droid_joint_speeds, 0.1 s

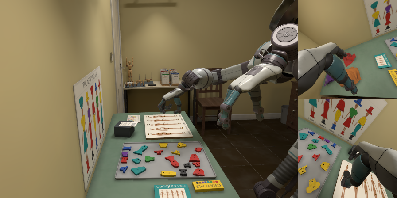R joints 67 64 -49 128 38 -76 62, 648 -271 183, 6 2 -100, 100 -7 6, 29, tips 24 24 133, 25 92 135, 8 54 93. L joints 105 94 -59 141 71 -87 66, 498 416 403, 2 1 -100, -94 -35 -3, 119, tips 22 14 152, 30 -130 154, 6 -130 154. Torso joints 460. Base. Camera 783 1053 645, -1 -96 -26, -100 1 -2

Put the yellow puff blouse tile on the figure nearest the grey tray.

[0.33, -0.07, -0.30, -0.01, 0.03, -0.12, 0.20, 0.76, 0.000, 0.000, 0.000, 0.000, 0.000, 0.000, 0.000, 0.000, 0.000, 0.02, -0.01, 0.02, 0.00, 0.02, -0.02, -0.01, 0.00, 0.000, 0.000, 0.000, 0.000, 0.000, 0.000, 0.000, 0.000, 0.000, -0.009, 0.000, 0.000, 0.00]
